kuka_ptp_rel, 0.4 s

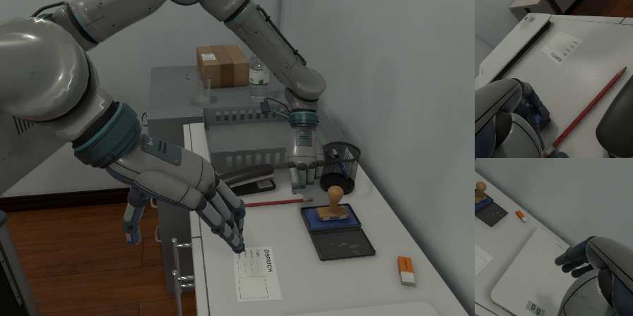R joints 159 55 38 126 84 58 -155, 480 -140 1060, 0 0 -100, 93 36 0, 93, tips 15 -10 122, 21 103 119, 4 105 123, -13 105 119, -28 102 98. L joints 123 20 -11 79 61 -68 -110, 551 295 833, 0 0 -100, -22 98 0, 24, tips 16 -18 106, 16 -78 105, 7 -37 87, -9 -31 78, -18 -32 70. Torso joints 780. Camera 631 -464 1378, -23 82 -53, 96 27 1

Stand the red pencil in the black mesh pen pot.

L: PTP_REL {A1 -2.16, A2 0.54, A3 0.74, A4 -1.29, A5 -0.02, A6 0.68, A7 -0.89}
L: GRIP(24.4)
